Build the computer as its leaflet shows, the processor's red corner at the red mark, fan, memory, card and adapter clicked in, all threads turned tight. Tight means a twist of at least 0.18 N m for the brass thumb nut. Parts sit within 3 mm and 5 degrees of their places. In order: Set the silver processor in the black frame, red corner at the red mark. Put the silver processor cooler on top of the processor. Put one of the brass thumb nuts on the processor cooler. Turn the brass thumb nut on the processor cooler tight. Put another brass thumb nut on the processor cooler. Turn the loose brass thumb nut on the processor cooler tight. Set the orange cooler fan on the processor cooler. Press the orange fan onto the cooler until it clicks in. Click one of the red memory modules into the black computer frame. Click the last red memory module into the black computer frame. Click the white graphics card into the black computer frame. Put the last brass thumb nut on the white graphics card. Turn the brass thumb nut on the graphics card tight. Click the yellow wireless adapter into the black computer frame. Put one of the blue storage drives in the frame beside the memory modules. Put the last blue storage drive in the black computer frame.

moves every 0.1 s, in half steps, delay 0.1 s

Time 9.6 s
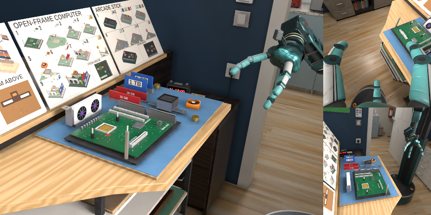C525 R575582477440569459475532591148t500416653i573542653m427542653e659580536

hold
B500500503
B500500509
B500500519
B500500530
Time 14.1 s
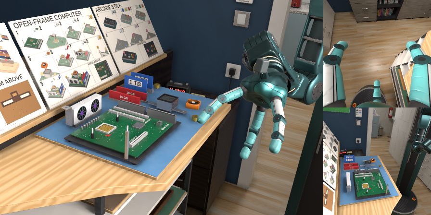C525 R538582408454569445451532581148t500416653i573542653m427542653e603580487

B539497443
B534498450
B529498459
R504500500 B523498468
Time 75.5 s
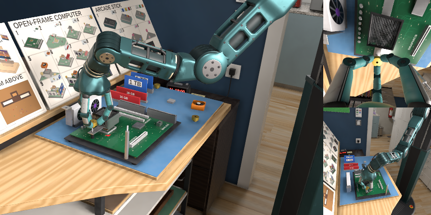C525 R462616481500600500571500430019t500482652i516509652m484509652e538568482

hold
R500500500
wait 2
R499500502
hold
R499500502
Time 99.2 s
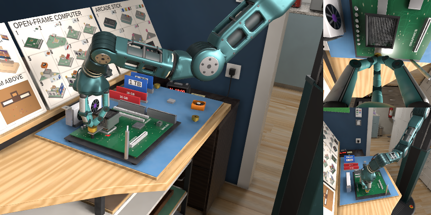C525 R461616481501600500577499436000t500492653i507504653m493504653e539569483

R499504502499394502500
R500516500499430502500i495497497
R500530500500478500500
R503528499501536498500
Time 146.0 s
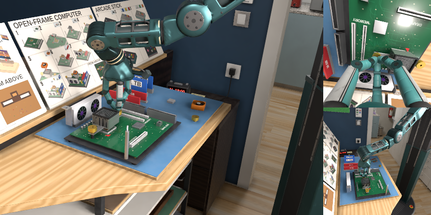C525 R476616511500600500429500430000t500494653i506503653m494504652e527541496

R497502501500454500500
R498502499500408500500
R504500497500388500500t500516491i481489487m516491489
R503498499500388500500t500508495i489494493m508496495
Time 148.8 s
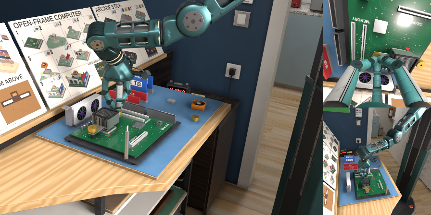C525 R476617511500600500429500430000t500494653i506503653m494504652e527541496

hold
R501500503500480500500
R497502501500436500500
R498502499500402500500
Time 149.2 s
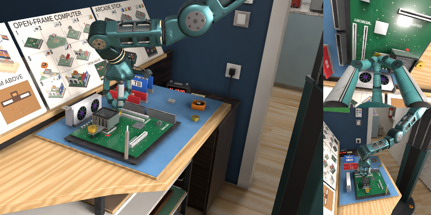C525 R477616511500600500433499426000t500494653i506503653m494504652e528542496

R501500498502388501500t500513493i484491490m513492492
R503498499502386501500t500506497i493496496m504497498
R504500500502388501500t500504497i495497497m503499498
R502502501502388501500
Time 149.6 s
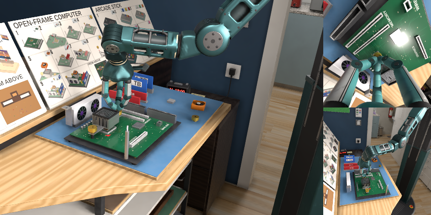C525 R476616511500600499503499400000t500494653i506503653m493504652e542554493

R499502502500386500500t500504497
R500500500500388500500
R502500501499390502500i495497497
R502506501499408502500
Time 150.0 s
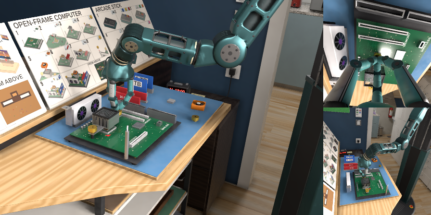C525 R476616511501600500576499435000t500492653i506504653m492504652e555561495

R499522502499450502500
R500532500499500502500t500504498
R503528499498552499500t500505498i493496497m505497498
R503528499497588496500t500511494i486492491m513493492
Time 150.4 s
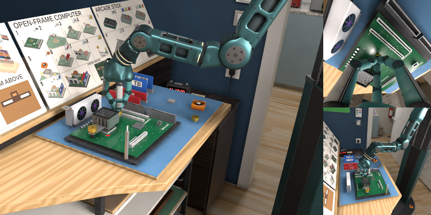C525 R476617511498600501593502464000t500493652i506504652m493504652e558562496

R501528498498608495500t500517490i479488485m520489486
R501528498499614497500t500518490i478487485
R502528496499616497500
R500528496499616497500t500514494i481489490m515491491
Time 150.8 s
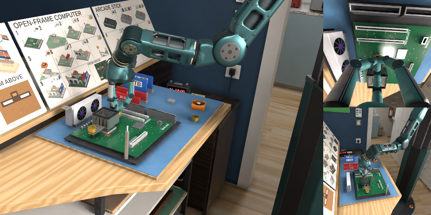C525 R476617512499600500551501414000t500494651i506504651m494504651e551559494

R500528496499618497500t500510496i487492494m510494495
R497528496499616497500t500508498i490494496m506496497
R497528496499610497500
R496528495498600499500t500508497i489494495m508495496
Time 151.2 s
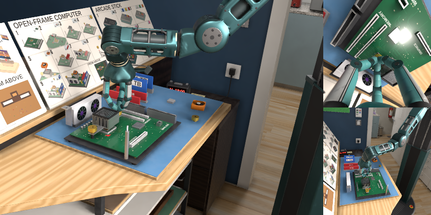C525 R477617512499600500471500404000t500494652i506503652m493504652e536549494

R497516496498568499500t500509496i488493494m510494495
R496500498499530497500t500511495i487492493m511494494
R496496498499508497500t500512494i486492491m512493492
Rt500513493i485491490m513493491
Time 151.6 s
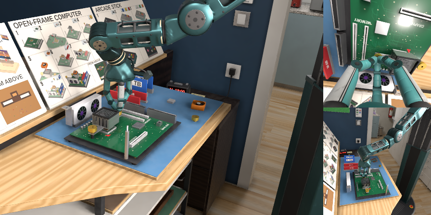C525 R477617511500600500429500429000t500493653i506503653m493504653e527540496

R503496499t500513493i484490490m514492491
Rt500514492i483490488m515492490
Rt500515492i482489488m515491490
Rt500516491i481489487m516491489
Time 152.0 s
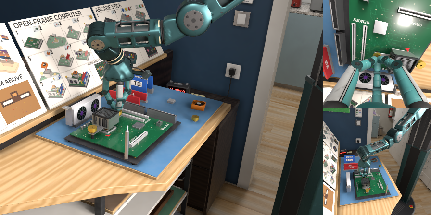C525 R477616511500600500429500430000t500494653i506503653m493504652e527540496

R497502501500484500500i480488486m517490488
R500502500500440500500t500517490i479488485m518489487
R503500499500404500500t500518489i478487484m519489486
R504498500502390501500t500517490i479488485m518490487
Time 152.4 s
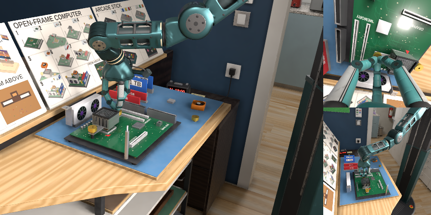C525 R476617511500600499443500418000t500494653i506503653m494504652e531544495

R503498499502388501500t500510494i488493492m510494493
R503502499500386500500t500504497i495497497m503499498
R500502500500386500500
R501502503500388500500i495497497
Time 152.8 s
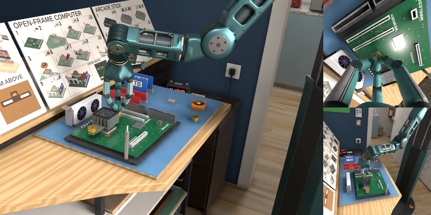C525 R476616511500600500522500402000t500493653i506504653m493504652e546556493

R502502501499388502500t500504498
R502500501499390502500
R502504501501404503500i495497497
R499522502499444502500
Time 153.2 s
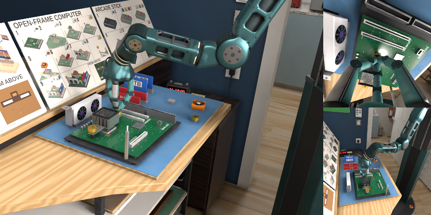C525 R476616511500600500590500457000t500493653i506504653m493504652e558562497

R499532502500494500500
R503530499498548499500t500505498i494497497m505497498
R503530499499588497500t500511494i486492492m512493492
R501530498497608496500t500517491i479488486m519489487
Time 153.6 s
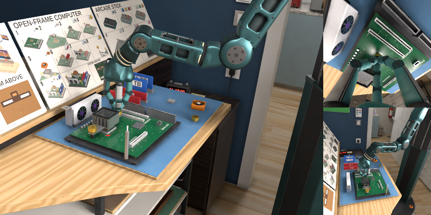C525 R476617511498600500587502451000t500493652i506504652m493504652e556561496

R501530498497614496500t500518490i478487485m520489486
R501528498497616496500
R502528496499616497500
R500528496499616497500
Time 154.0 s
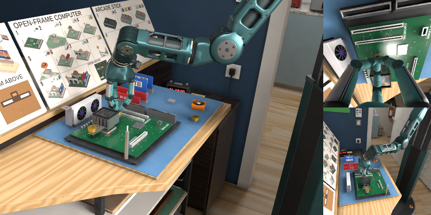C525 R476617512498600500534500406000t500494652i506503652m494504651e548557494

R500528496497616496500t500518491i477487486
R498528495497610496500
R498528495499602497500i478487485
R497516496499572497500t500518490
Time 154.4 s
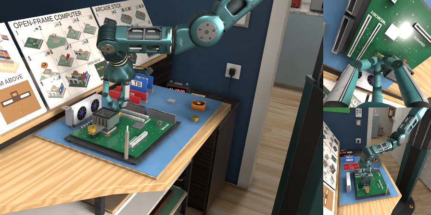C525 R477617512499600500455499411000t500494652i506503652m494504651e532546494

R497500496499534497500
R496494495
hold
hold
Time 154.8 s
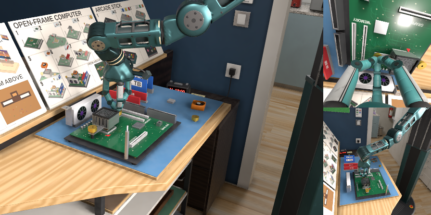C525 R476617511500600500429500429000t500494653i506503653m494504651e527541496

hold
hold
R499500502
R497502501500486500500
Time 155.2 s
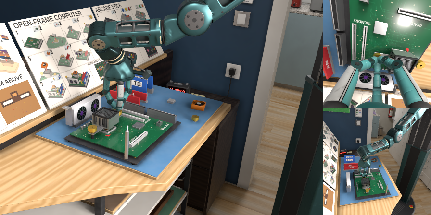C525 R477616511500600500429500430000t500494653i506503653m494504651e527540496

R498502499500446500500t500518490i478488485m519489487
R503502499500408500500t500510494i487492492m510494494
R504498500500390500500t500504498i495497498m503499499
R504498500500386500500i495497497
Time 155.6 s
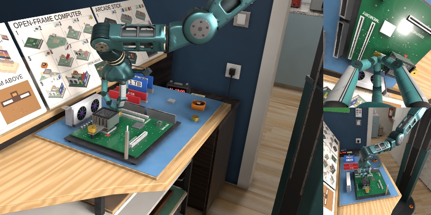C525 R476617511500600500458500409000t500494653i506503653m494504652e534547494

R502500501502386501500t500504497i495497497
R500502500502388501500t500504497
R500502500500388500500
R502502501499388502500i495497497
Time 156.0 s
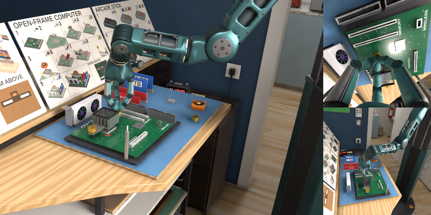C525 R476616511501600500539500408000t500492653i507504653m493504653e549558494

R502502501499390502500
R502504501499400502500
R499518502499440502500t500504498
R499532502499488502500
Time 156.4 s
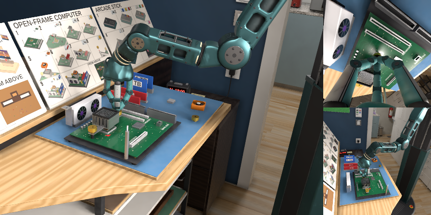C525 R477617511500600500593500463000t500492653i507504653m493504653e558562497

R503530499498542499500i496498498
R503528499499584497500t500510495i488493493m511494493
R501530498498606495500t500516491i480489487m518490488
R501528498497614496500t500518490i478488485m520489486
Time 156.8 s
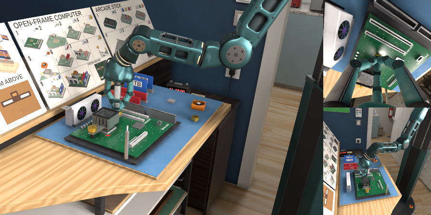C525 R476617511498600500583502444000t500493652i506504652m493504652e557561496

R502528496497616496500
R502528496499616497500
R500528496499616497500
R500528496499614497500t500517491
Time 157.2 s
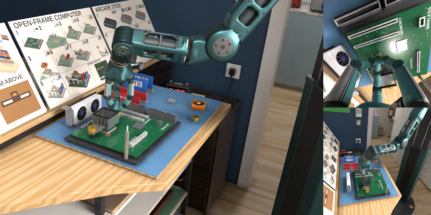C525 R476618512498600500516500401000t500494652i506503652m494504651e545555493

R498528495497610496500t500518491i478487486
R498528495497606496500
R498516495499578497500
R498500495499536497500
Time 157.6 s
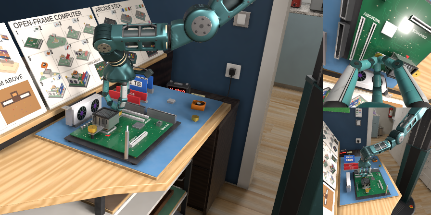C525 R476617512499600500441499419000t500494652i505503652m494504651e529542495

R498494495499510497500i478487485
hold
hold
R506496501
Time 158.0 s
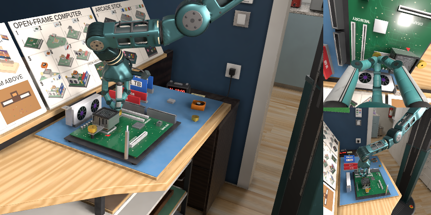C525 R476617511500600500429500430000t500494653i506503653m494504652e527540496

hold
hold
R497502501500472500500
R498500499500426500500
